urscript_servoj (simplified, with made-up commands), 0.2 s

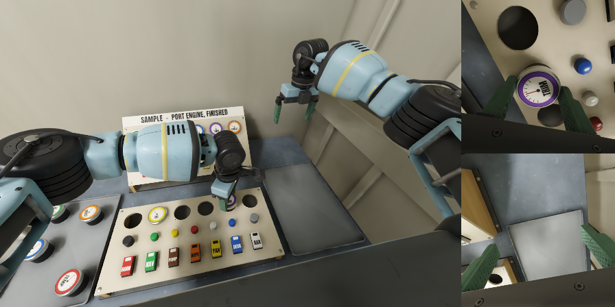R joints 104 35 -83 56 -93 97 21, 605 -342 1090, 1 0 -100, -1 -100 0, 110. L joints 100 1 -103 85 90 -78 -39, 408 -67 950, -1 1 -100, -83 56 1, 57. Torso joints 501. Base. Head -11 44. Camera 116 -16 1430, 71 -14 -69, -20 -98 0
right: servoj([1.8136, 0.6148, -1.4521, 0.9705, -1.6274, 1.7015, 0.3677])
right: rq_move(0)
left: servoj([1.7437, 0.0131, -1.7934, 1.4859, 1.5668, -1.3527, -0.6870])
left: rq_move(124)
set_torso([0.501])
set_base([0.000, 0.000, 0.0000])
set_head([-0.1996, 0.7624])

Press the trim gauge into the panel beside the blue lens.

left: servoj([1.7142, 0.0082, -1.8107, 1.4729, 1.5404, -1.3320, -0.6883])
left: rq_move(157)
set_head([-0.1997, 0.7612])
